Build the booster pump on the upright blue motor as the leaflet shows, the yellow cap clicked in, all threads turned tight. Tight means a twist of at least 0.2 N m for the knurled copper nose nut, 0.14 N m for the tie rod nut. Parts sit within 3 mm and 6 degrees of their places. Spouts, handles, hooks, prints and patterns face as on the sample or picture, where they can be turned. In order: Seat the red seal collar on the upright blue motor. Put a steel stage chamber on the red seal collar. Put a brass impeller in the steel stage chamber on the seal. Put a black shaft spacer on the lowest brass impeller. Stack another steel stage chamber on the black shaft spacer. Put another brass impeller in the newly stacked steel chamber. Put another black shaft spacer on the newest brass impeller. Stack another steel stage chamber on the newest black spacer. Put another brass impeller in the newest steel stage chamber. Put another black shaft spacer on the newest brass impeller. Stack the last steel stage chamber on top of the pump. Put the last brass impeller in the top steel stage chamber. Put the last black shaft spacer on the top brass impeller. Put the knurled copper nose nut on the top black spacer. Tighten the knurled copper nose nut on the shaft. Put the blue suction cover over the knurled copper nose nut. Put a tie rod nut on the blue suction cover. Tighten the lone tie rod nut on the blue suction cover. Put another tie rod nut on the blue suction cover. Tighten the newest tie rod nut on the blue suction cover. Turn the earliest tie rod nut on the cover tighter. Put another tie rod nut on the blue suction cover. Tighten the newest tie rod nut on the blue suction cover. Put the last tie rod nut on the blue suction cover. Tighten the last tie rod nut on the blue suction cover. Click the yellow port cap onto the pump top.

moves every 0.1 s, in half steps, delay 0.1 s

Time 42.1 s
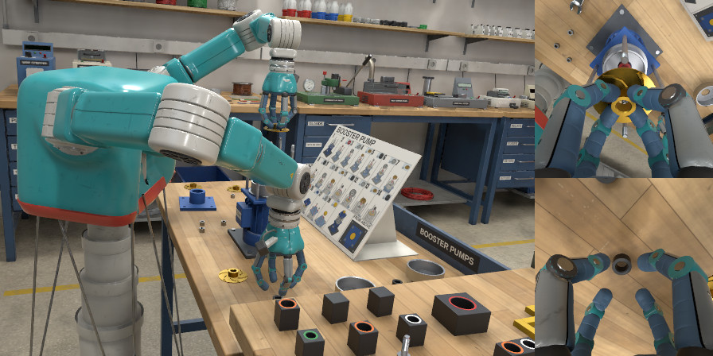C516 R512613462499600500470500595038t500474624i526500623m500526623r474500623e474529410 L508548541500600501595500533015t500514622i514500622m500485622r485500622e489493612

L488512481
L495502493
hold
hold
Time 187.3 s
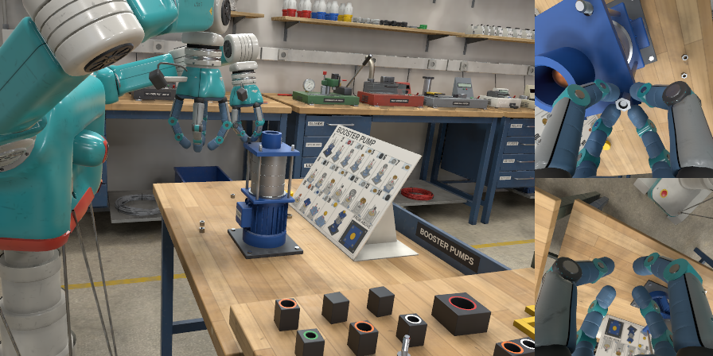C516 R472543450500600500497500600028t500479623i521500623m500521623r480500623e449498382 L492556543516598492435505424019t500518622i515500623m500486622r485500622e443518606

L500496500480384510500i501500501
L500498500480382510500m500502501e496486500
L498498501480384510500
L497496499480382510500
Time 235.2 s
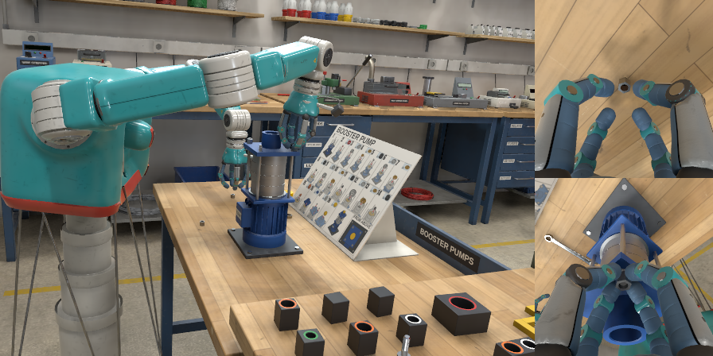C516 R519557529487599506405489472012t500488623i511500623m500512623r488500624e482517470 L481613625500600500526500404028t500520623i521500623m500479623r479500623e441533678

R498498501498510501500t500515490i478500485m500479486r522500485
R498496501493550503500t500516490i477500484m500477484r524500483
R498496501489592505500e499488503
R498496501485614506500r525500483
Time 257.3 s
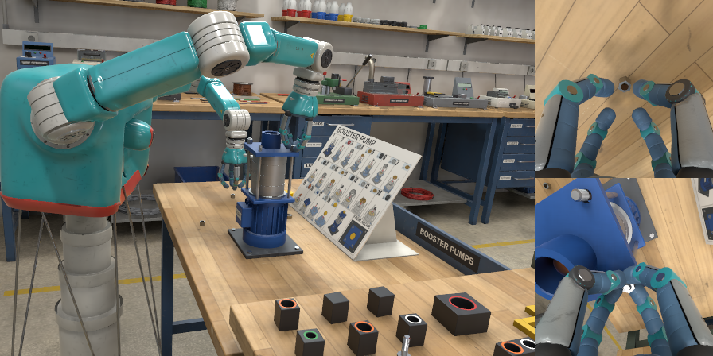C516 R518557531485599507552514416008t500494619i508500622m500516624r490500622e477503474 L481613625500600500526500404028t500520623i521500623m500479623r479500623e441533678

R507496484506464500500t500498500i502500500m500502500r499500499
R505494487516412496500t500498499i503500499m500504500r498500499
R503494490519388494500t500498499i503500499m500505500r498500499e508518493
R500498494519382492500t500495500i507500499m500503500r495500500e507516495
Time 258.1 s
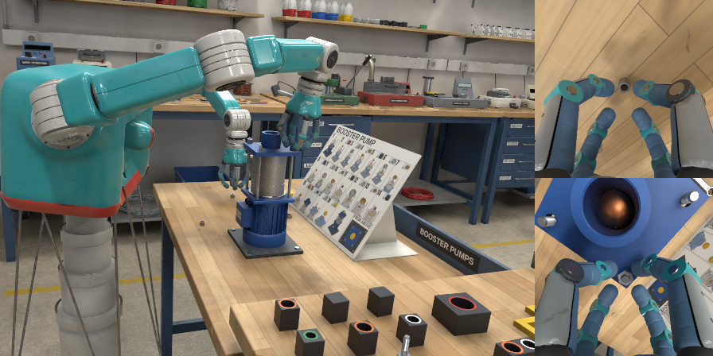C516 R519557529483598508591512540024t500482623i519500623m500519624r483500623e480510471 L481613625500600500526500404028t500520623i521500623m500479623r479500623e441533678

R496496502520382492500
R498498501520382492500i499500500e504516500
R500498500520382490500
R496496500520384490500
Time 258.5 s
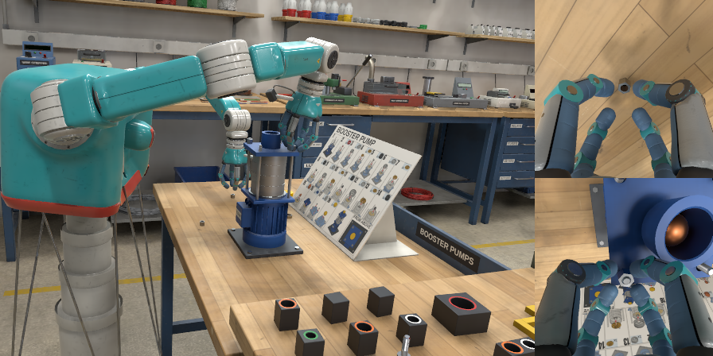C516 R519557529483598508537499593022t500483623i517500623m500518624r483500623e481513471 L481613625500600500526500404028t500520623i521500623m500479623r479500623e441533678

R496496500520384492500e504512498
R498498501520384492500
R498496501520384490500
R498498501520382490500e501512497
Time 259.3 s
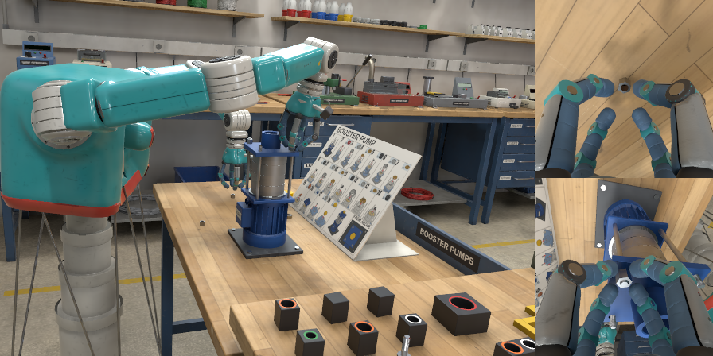C516 R519557529483598508403482516018t500484623i516500623m500515623r484500623e483519471 L481613625500600500526500404028t500520623i521500623m500479623r479500623e441533678

R498500501511426489500t500505500i495500500m500495500r506500500
R497502499502472495500t500505500i495500500m500499499r501500499
Rt500503500i495500500
R499500498t500504498i495500498m500493497r508500497
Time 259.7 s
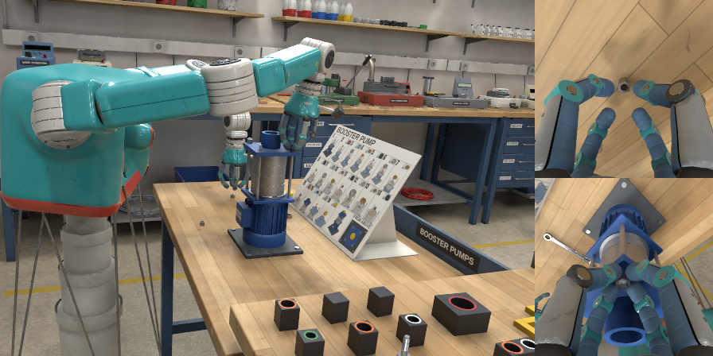C516 R519557529486599507405488472012t500488624i511500624m500513624r485500624e483521470 L481613625500600500526500404028t500520623i521500623m500479623r479500623e441533678

Rt500510494i487500492m500482491r519500491
Rt500516489i479500485m500474484r527500483
R498500501500506500500t500518488i478500484m500473482r528500481
R498500501493546503500
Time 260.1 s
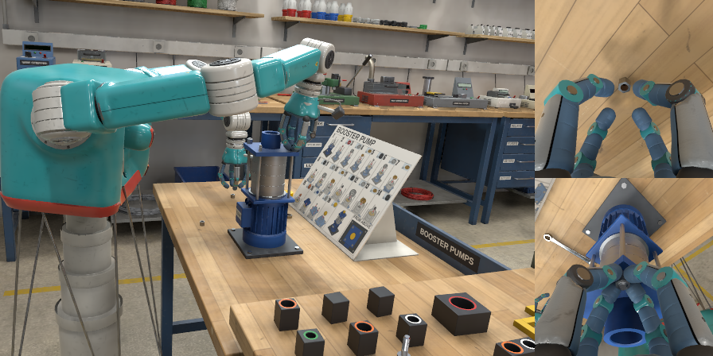C516 R519558529486599507405488472010t500488623i509500622m500511623r488500624e483521470 L481613625500600500526500404028t500520623i521500623m500479623r479500623e441533678

R498498501486590508500r526500482e497488503
R499498498484614509500r525500483
R498498494481620508500i475500483r520500487
R496498491480620510500m500475483r517500489e495484498
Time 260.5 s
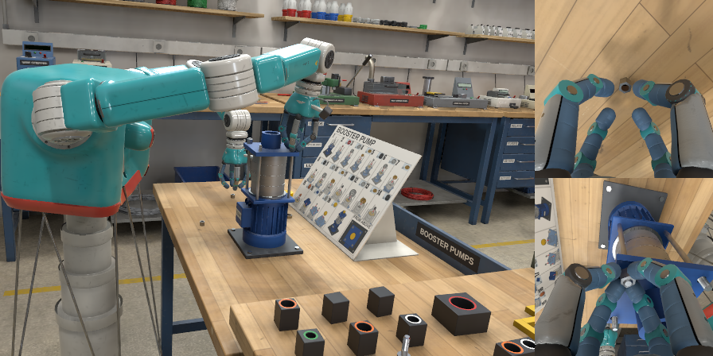C516 R519558531487599508408485537011t500487624i515500624m500510623r494500621e482519470 L481613625500600500526500404028t500520623i521500623m500479623r479500623e441533678

R493500488481620512500i470500481m500475482r518500486
R488500486481622512500
R485500489481622512500t500514491m500477484r514500489
R484500493481620512500e497488497
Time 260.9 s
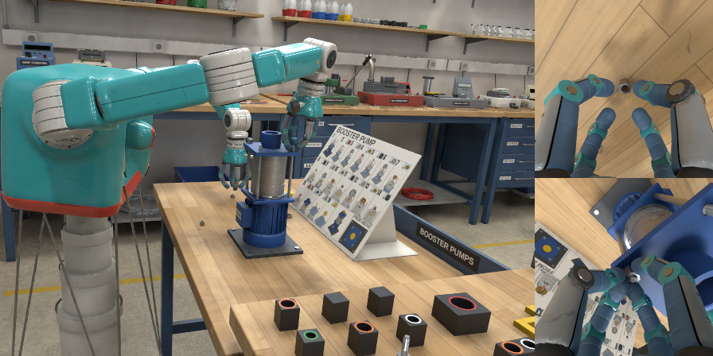C516 R521557530487599508472489595003t500492621i519500625m500509622r498500618e482516470 L481613625500600500526500404028t500520623i521500623m500479623r479500623e441533678

R484500498480618510500e494482500
R484498502482618509500r514500490e494482502
R484498504483618511500e495484504
R486498508485618511500e495484504
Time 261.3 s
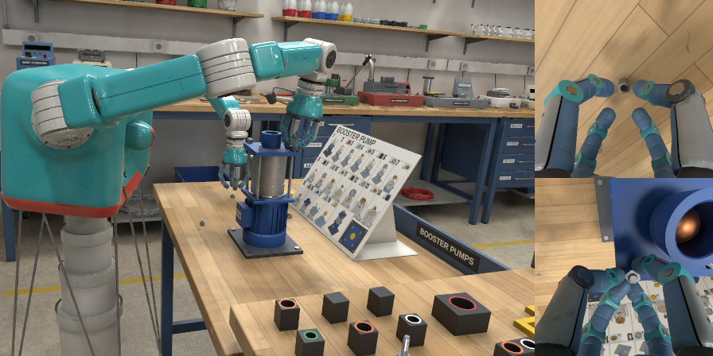C516 R520558528487599507557502582003t500492621i519500625m500509622r499500618e481513470 L481613625500600500526500404028t500520623i521500623m500479623r479500623e441533678

R489498511485618511500e494484507
R492498512484618509500e496486510
R497500514484618509500e495486513
R499500513484618509500e495484513
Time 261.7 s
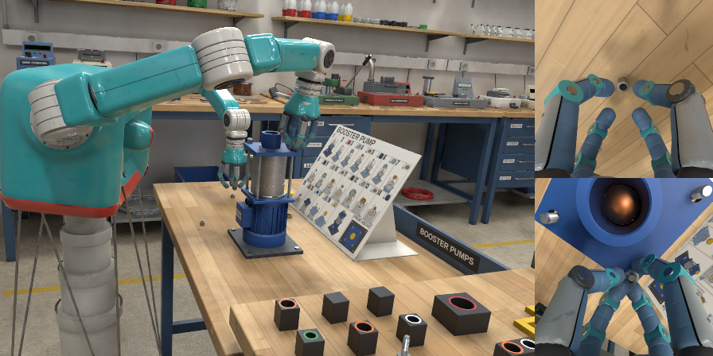C516 R519557527486599506599514508003t500492621i519500625m500509622r499500618e479509470 L481613625500600500526500404028t500520623i521500623m500479623r479500623e441533678

R503500514485620506500e494484511
R507500512485620506500e492484512
R510502509485614506500t500511493i473500485m500480487r512500492e493486514
R513502505491576504500t500504498i489500496m500492496r505500497
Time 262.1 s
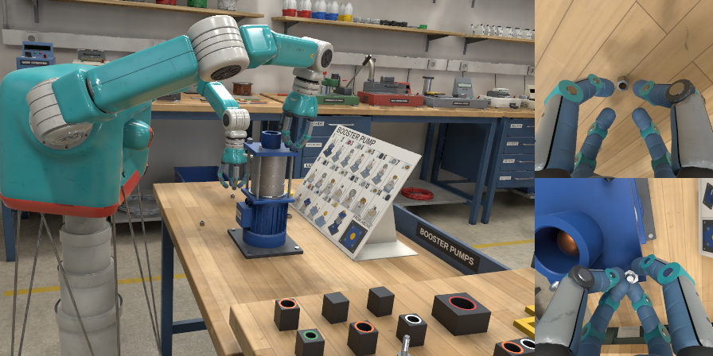C516 R517557529485599506561514422004t500492621i518500625m500509623r498500618e477504472 L480613625500600500526500404028t500520623i521500623m500479623r479500623e441533678

R514500503498526501500t500499500i501500501m500501500r500500499
R514498503508464499500t500498500i503500500m500502500r498500500
R512498502516414496500t500497499i504500500m500502499r498500499
R505498502519390494500t500497499i506500500m500503499r498500499e508520499
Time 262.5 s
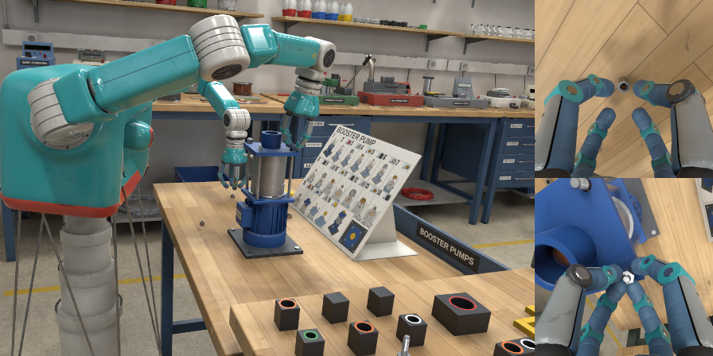C516 R518557529483598507568517428010t500489622i519500625m500511624r494500619e477505473 L481613625500600500526500404028t500520623i521500623m500479623r479500623e441533678

R503498501520384492500t500493500i503500499m500508499r491500501
R501500502522380491500t500493501i500500498m500508500r487500503
R498498501520382492500t500497501i496500498m500504500r488500504e507518495
R498496501520384490500i496500499r494500503
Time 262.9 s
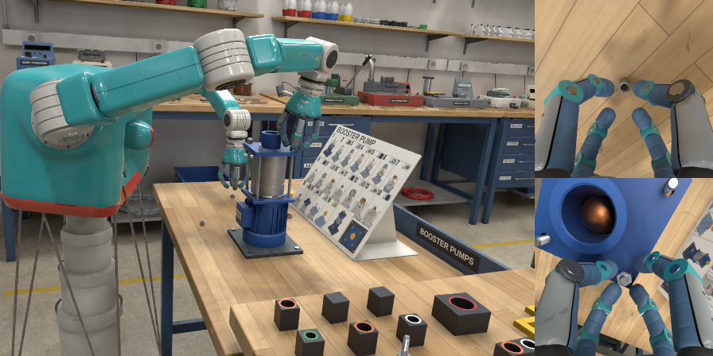C516 R519557529483598508597516519023t500482622i522500624m500519623r483500621e480510471 L481613625500600500526500404028t500520623i521500623m500479623r479500623e441533678

R496496502520384490500i496500500r500500502
R497498499520382492500e506516498
R500498500520384492500i498500500m500499501
R498498501520382492500r501500500
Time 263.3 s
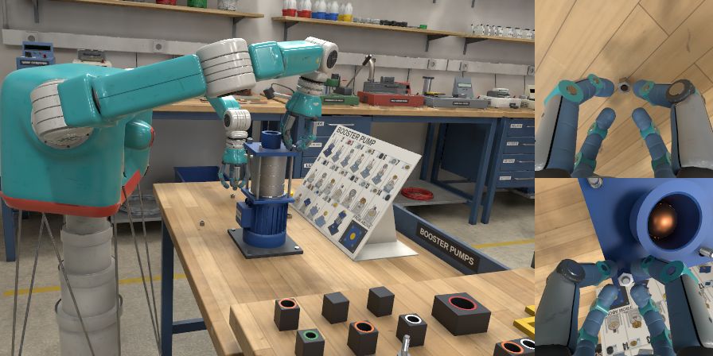C516 R519557529483598508557503582022t500483623i518500623m500518623r482500623e481513471 L481613625500600500526500404028t500520623i521500623m500479623r479500623e441533678

R496498502520382492500e502512499
R497496499520384490500
R498496501521384489500
R498498501520384492500t500500501
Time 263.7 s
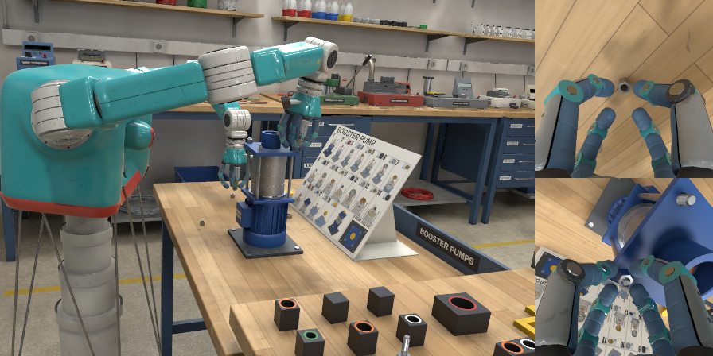C516 R519557529483598508462486592021t500483623i517500623m500517624r483500623e482517471 L481613625500600500526500404028t500520623i521500623m500479623r479500623e441533678

R498498501520384492500e503510503
R498496501520384490500
R497496499520384490500t500503500i496500500m500496500r503500500
R496500500520382490500t500506500i495500500m500495500r505500500
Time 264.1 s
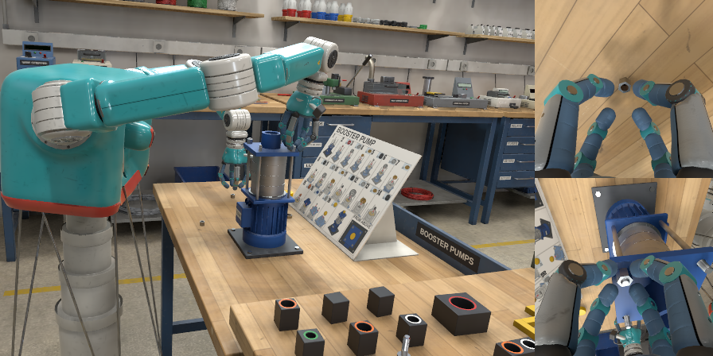C516 R519557529483598508409481538020t500483623i517500623m500516623r483500623e482519471 L481613625500600500526500404028t500520623i521500623m500479623r479500623e441533678

R498502501517388489500i494500500m500494500r505500500e501508497
R498502501511426491500t500506500i494500500m500494500r505500500
R497500499504472494500t500506500i494500500m500499500
Rt500502499i498500499m500496498r502500499
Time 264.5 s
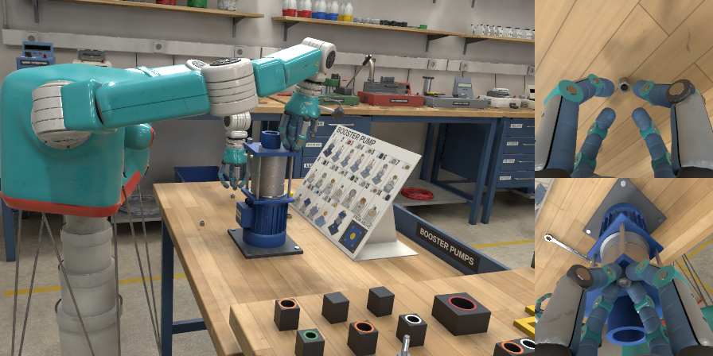C516 R519557529485599507405487473012t500488624i511500624m500513625r487500624e483521471 L481613625500600500526500404028t500520623i521500623m500479623r479500623e441533678

Rt500508495i490500494m500487493r512500494
Rt500514490i482500488m500477486r522500486
R498500501t500515491i482500488
R498500501498504501500t500516490i482500488m500477485r521500486
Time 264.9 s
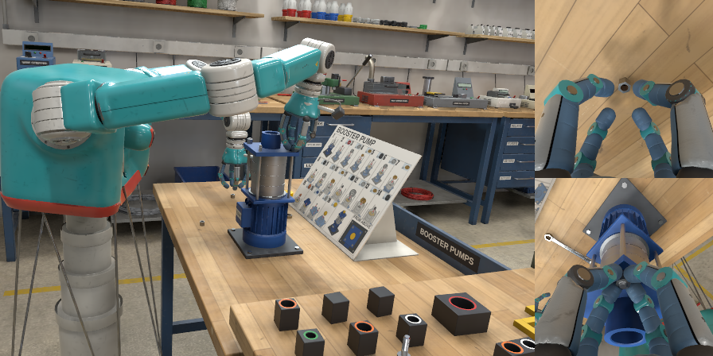C516 R519558529486599507405488472010t500489623i509500623m500512624r488500623e483521470 L481613625500600500526500404028t500520623i521500623m500479623r479500623e441533678

R498498501493538503500t500521486i474500481m500470478r529500479
R498498501487578505500t500524483i471500477m500466473r532500475
R499498498485598506500t500527480i468500472m500464469r533500472e497490499
R498498494486600508500i465500471m500465470r530500475
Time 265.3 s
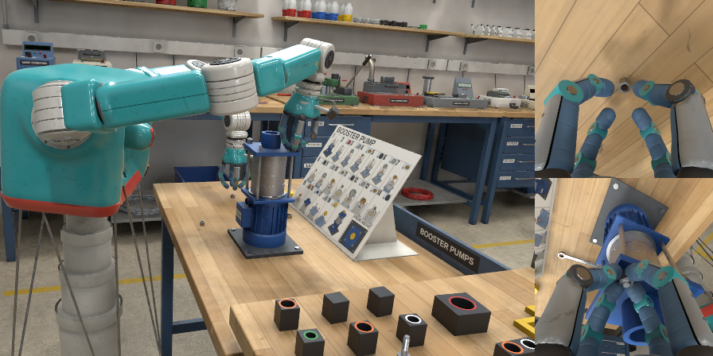C516 R519558530486599507401486509010t500488624i513500623m500511623r492500621e483521471 L481613625500600500526500404028t500520623i521500623m500479623r479500623e441533678

R496498491488580507500t500527480i463500470m500466471r526500478
R496496495504462498500i460500469m500468472r522500482
Ri459500468m500467471r523500479
R497500493504476498500t500520485r523500480
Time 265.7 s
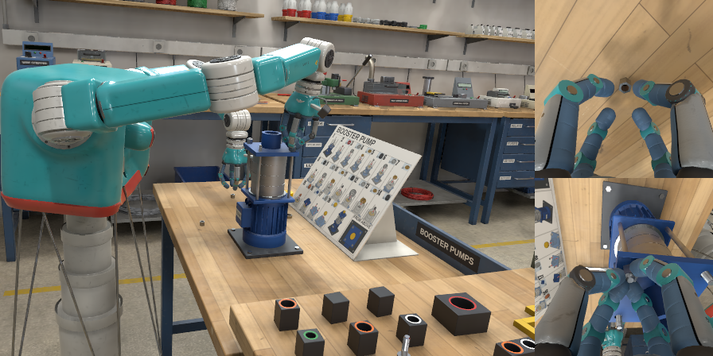C516 R519557531487599507404485522002t500493621i517500625m500508622r498500618e483520471 L481613625500600500526500404028t500520623i521500623m500479623r479500623e441533678

hold
hold
R498500484499500503500t500511493i476500487m500482488r513500491
R497500477498506505500t500501500i499500500m500499500r501500500
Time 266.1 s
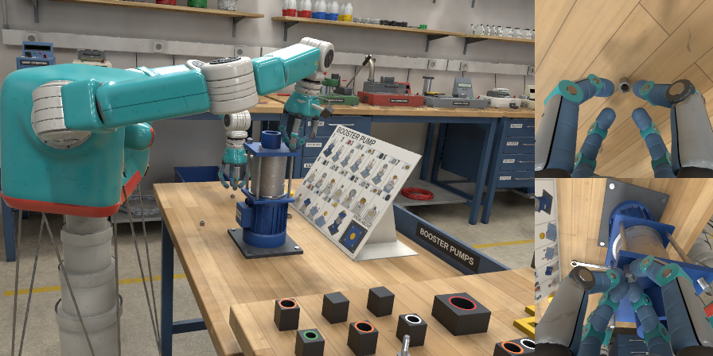C516 R519557531486599508403485520002t500493621i517500625m500508622r497500618e483520471 L481613625500600500526500404028t500520623i521500623m500479623r479500623e441533678

R497498477492538507500t500499500i502500500m500501500r499500500e498494490
R498498479487572510500t500498499i503500500m500502499r498500500e497492493
R497500482485588511500t500498499i505500500m500502499r498500499e500494494
R497504488485586506500t500500501i492500498m500498499r495500503e499492492
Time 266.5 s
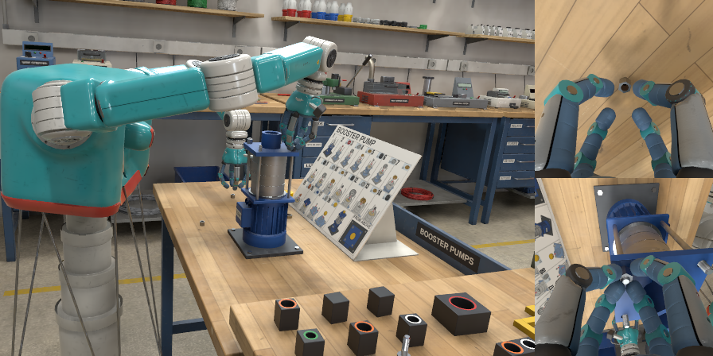C516 R519556529484598508417482553011t500488622i518500625m500512623r491500621e482519471 L481613625500600500526500404028t500520623i521500623m500479623r479500623e441533678

R497508493487554495500t500498501i491500498m500499500r496500502
R495508498488520487500t500498501i492500499m500499500r495500503
R496504500492504486500i494500499
R497500499496500491500i495500500m500498499
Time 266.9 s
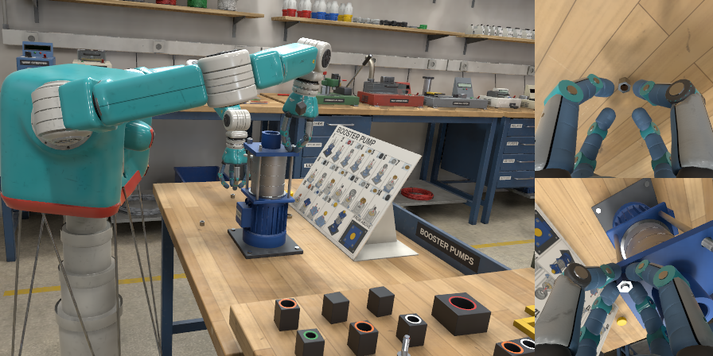C516 R519558529491599504438491578015t500487623i511500623m500515624r486500623e482517469 L481613625500600500526500404028t500520623i521500623m500479623r479500623e441533678

Ri494500500
R499500498497500499500t500505498i492500496m500490495r507500497
Rt500515491i480500485m500476485r521500487
Rt500523485i470500473m500465474r532500476
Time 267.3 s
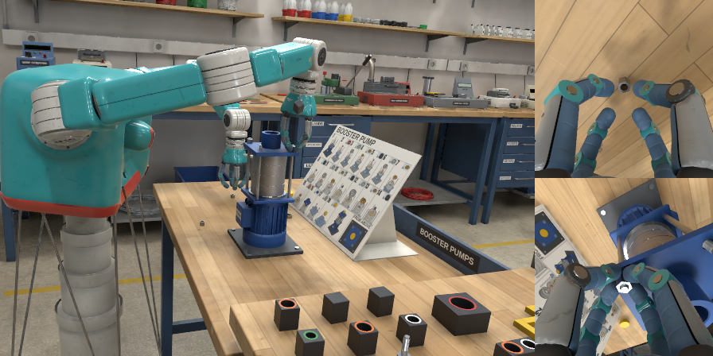C516 R519558528494600503438494578012t500489622i508500623m500514624r486500623e482516468 L481613625500600500526500404028t500520623i521500623m500479623r479500623e441533678

Rt500520485i468500470m500464470r533500473
Rt500518487i469500472m500464470r532500475
R498498501500502500500t500517487m500464471
R498498501500516500500
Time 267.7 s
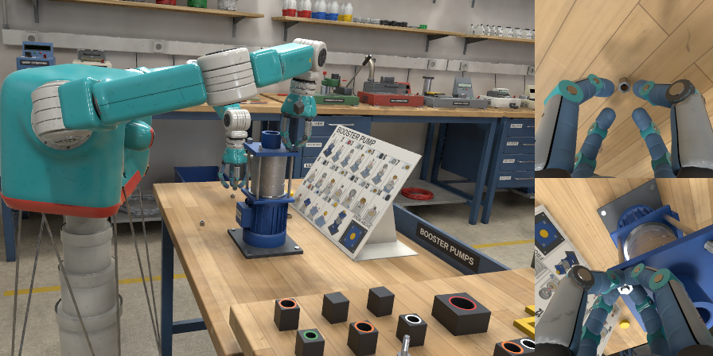C516 R519558528493600503438494578007t500494620i506500622m500514623r488500621e482516468 L481613625500600500526500404028t500520623i521500623m500479623r479500623e441533678

R498498501498530501500
R498498501496534500500
R500498500496536500500
R501498502498536501500
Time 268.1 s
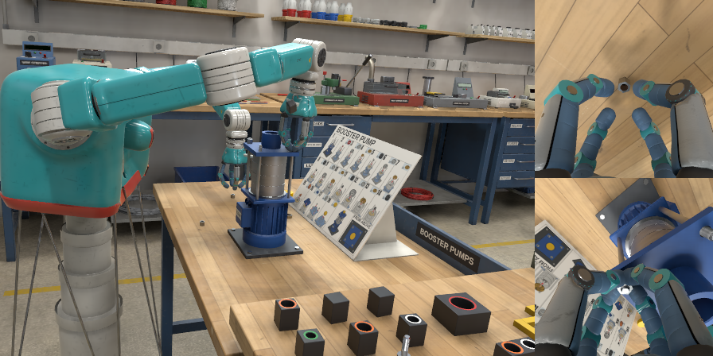C516 R518558528493600503458495591007t500494620i506500621m500514623r488500622e482516468 L481613625500600500526500404028t500520623i521500623m500479623r479500623e441533678

R501498502498536501500t500516488i470501474r532501475
R503498501497528499500
R503498501497518499500
R503498501498514501500i470501473r531501475e496492502
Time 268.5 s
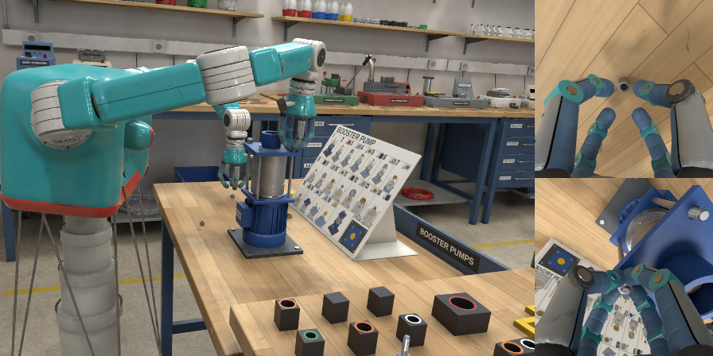C516 R518558528494600503477496597007t500494620i507500622m500514623r488500621e481516468 L481613625500600500526500404028t500520623i521500623m500479623r479500623e441533678

R503498501498512501500
R502498499497512499500i470501473r531501475
R502498499497514499500i470501473r531501475
R504498498498514501500i470501473r531502475
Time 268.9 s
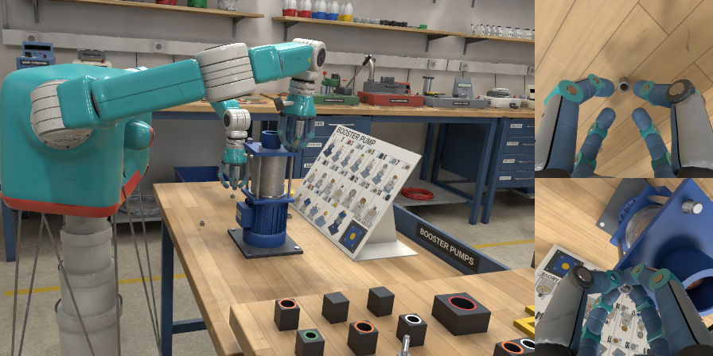C516 R518558528493600503485496599007t500494620i507500622m500514623r488500621e481515468 L481613625500600500526500404028t500520623i521500623m500479623r479500623e441533678

R504498498500514500500i470502473m500464470r531502475
R504498498499514498500i470502473r531502475
R504498500497512499500i470502473r531502475
R504498500497512499500i470502473r531502475
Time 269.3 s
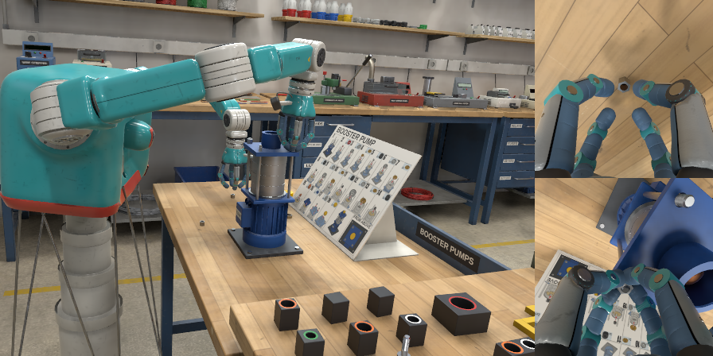C516 R518558528493600503494496600007t500494620i507500622m500514623r488500621e481515468 L481613625500600500526500404028t500520623i521500623m500479623r479500623e441533678

R504498498497514499500i470502473r531502475
Ri470502473r531502475
Ri470502473r531502475
Ri470502473r531502475
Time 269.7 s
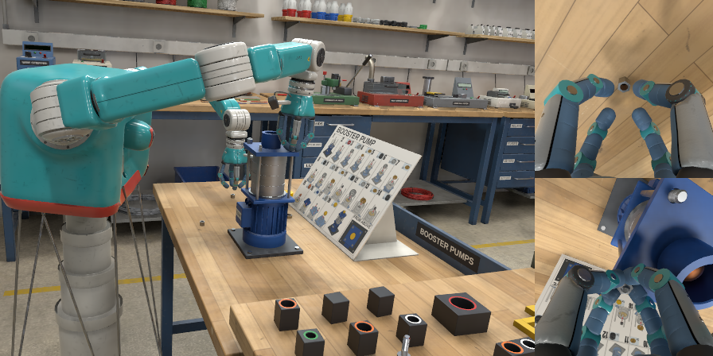C516 R518558529493600503500497600007t500494620i507500622m500514623r488500621e481514468 L481613625500600500526500404028t500520623i521500623m500479623r479500623e441533678

Ri470502473r531502475
R500498500500500500500i470502473r531502475
Ri470503473r531503475
Ri470503473r531503475
Ri470503473r531503475
R498498501500500500500i470503473r531503475
Ri470503473m501463470r531503475
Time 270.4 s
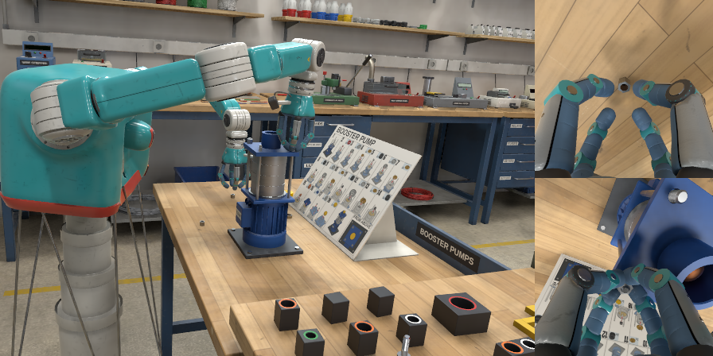C516 R518558529494600503500497600007t500494620i507500622m500514623r488500621e481514468 L481613625500600500526500404028t500520623i521500623m500479623r479500623e441533678

Ri470503473r532503475
Ri470503473r532503474
Rt500515489i471502475m501465472r530502476
R500498500t500507495i485500490m500480489r516500491
R504498498498502501500t500499500i501500500m500499500r500500501
Rt500498500i502500500m500501500r499500500
R504498498t500497500i503500500m500503500r497500500
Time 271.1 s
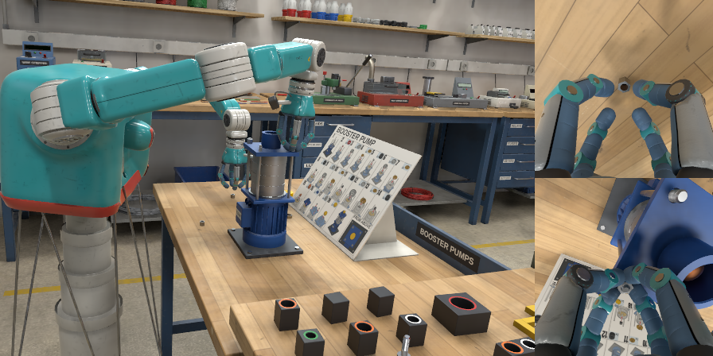C516 R518558529493600503500497600010t500492620i509500623m500515623r487500622e481514468 L481613625500600500526500404028t500520623i521500623m500479623r479500623e441533678

Rt500496499i503500499m500503499r496500499
R502498499499502498500t500494501i509500500m500504500r494500500
R500498500t500493502i509500500m500504500r496500501
Rt500494503i509500500m500504500
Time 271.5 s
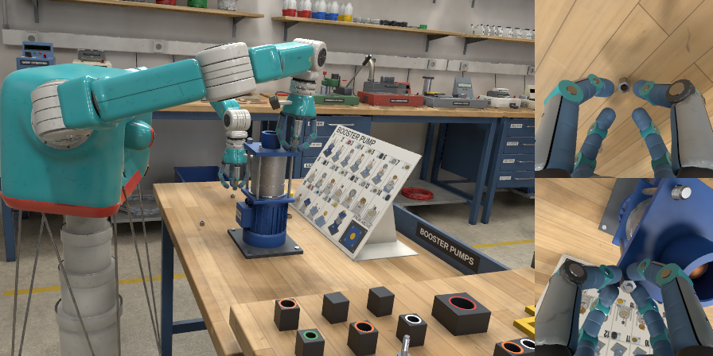C516 R519558528494600503501497600018t500487620i515500622m500518623r483500622e481514468 L481613625500600500526500404028t500520623i521500623m500479623r479500623e441533678

R498498501500490500500t500495502i504500500r499500501
R498498501502476499500t500498501i501500500m500502500
R497496499504452498500t500501500i497500499m500497499r502500499
R497496499504428498500t500507497i489500496m500489496r510500495
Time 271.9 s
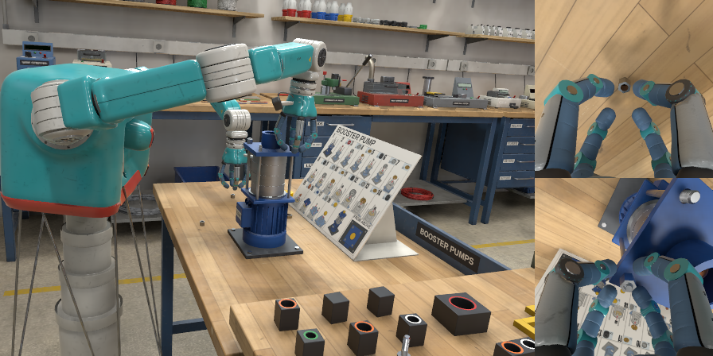C516 R519558528494600503488496599026t500482623i520500623m500521623r481500623e481515468 L481613625500600500526500404028t500520623i521500623m500479623r479500623e441533678

R497498499504424500500t500513493i481500490m500479490r519500489
R498498501508436503500t500520488i472500482m500471482r528500482e503508503
R497498499505458502500t500518488i475500481m500470478r527500480
R497496497500482496500t500513492i477500483
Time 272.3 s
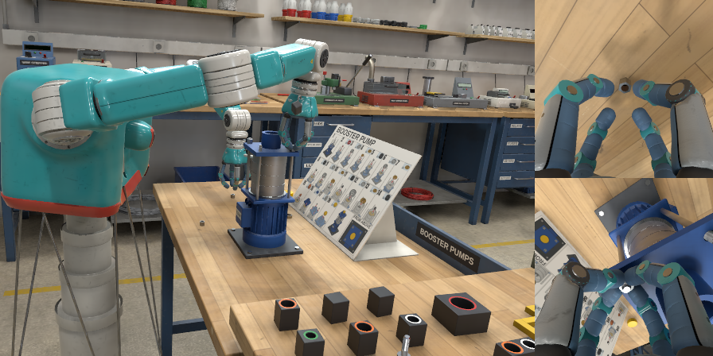C516 R519558529491600504442492581009t500493617i509500618m500515621r489500619e482517469 L481613625500600500526500404028t500520623i521500623m500479623r479500623e441533678

R495496498t500511492
Rm500470477
hold
hold
R495496498498514501500
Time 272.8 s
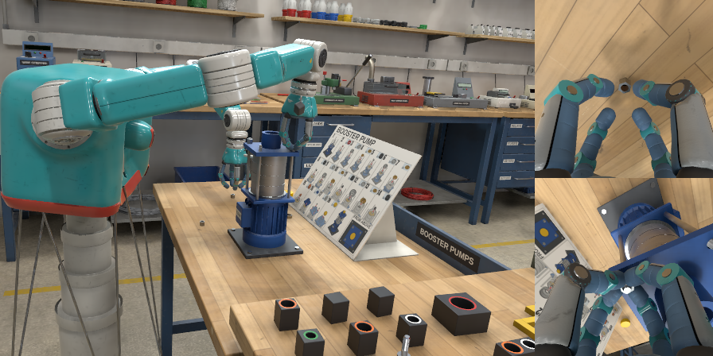C516 R519558529494600503438493578008t500494617i509500618m500515621r489500619e482517468 L481613625500600500526500404028t500520623i521500623m500479623r479500623e441533678

R495496498496530502500
R495496498496536502500
R495496498496538502500t500510493i477501483r526501481
R497496499496538500500i477501483m500471478r526501481
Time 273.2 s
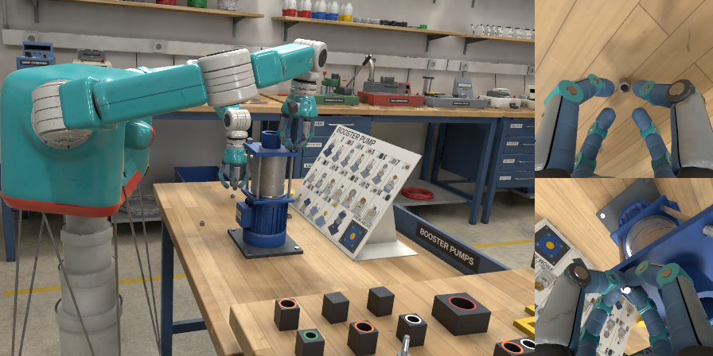C516 R519558529493600503458494591007t500494617i509500618m500514621r489500619e482517468 L481613625500600500526500404028t500520623i521500623m500479623r479500623e441533678

R497496499496538500500i477501483r526501481
R497496499498538501500i477501482r526501480e497490499
R497498499498538501500i477501482r526501480
R497498499498538501500i477501482r526501480
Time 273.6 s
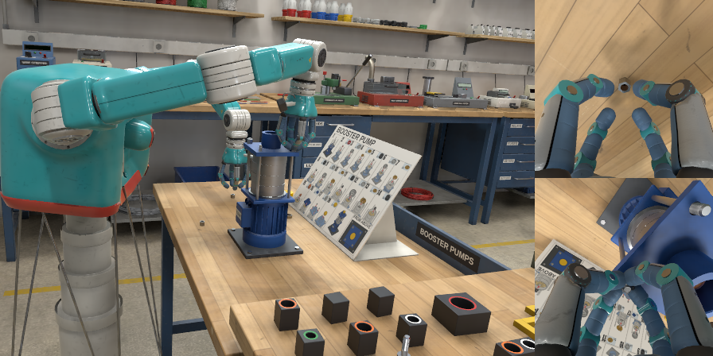C516 R519558529494600503481496598007t500494617i509500618m500514621r490500619e481515468 L481613625500600500526500404028t500520623i521500623m500479623r479500623e441533678

R499498498496534502500i477501482r526501480
R499498498498522501500i477501482r526501480
R500496500t500509494i477502481m500470477r525502480
Ri477502481r525502480
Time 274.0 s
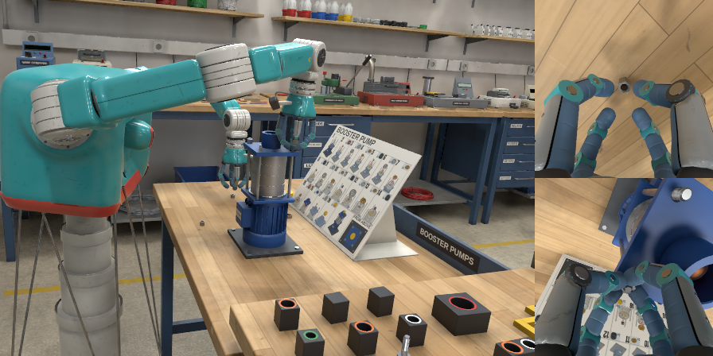C516 R519558528494600503500497600007t500495617i509500618m500515621r490500619e481515468 L481613625500600500526500404028t500520623i521500623m500479623r479500623e441533678

Ri477502481r525502480
Rt500506496i481502487m500476484r520502486
Rt500502499i493501496m500491496r507501496
Rt500499500i501500500m500501500r499500500
Rt500498500i502500500m500501500r498500500
hold
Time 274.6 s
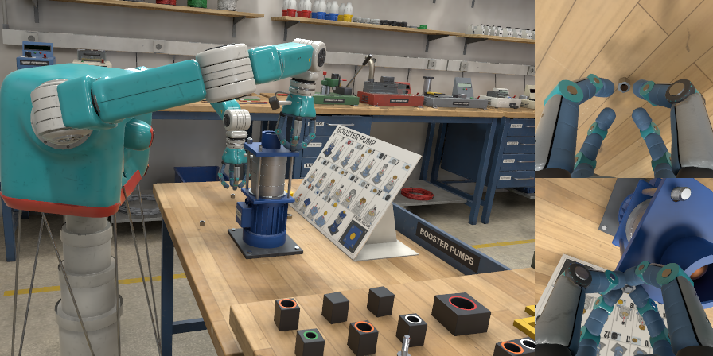C516 R519558528494600503501497600009t500494618i510500619m500516621r490500619e481515468 L481613625500600500526500404028t500520623i521500623m500479623r479500623e441533678

hold
R498496501500498500500
R498496501500484500500
R498496501502466499500t500490506i508500504m500503502r494500504
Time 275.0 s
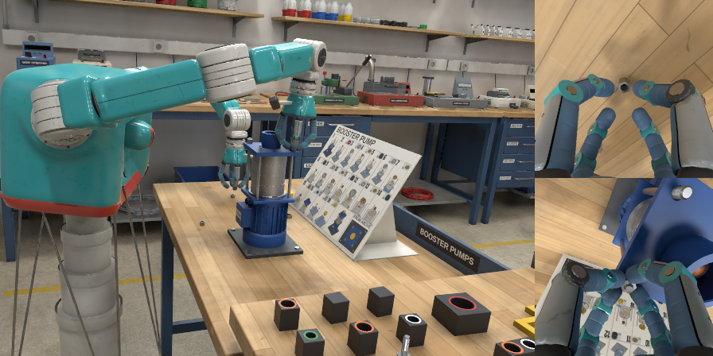C516 R519558528494600503500497600012t500492617i512500619m500518621r488500619e481515468 L481613625500600500526500404028t500520623i521500623m500479623r479500623e441533678

R498498501504442498500t500493504i503500502m500498499r498500502
R497498499506424498500t500498502i497500500m500493497r503500499e502504499
R497498499507428501500t500508496i487500494m500485493r513500493
R499496498507442501500t500514493i480500489m500479489r519500489
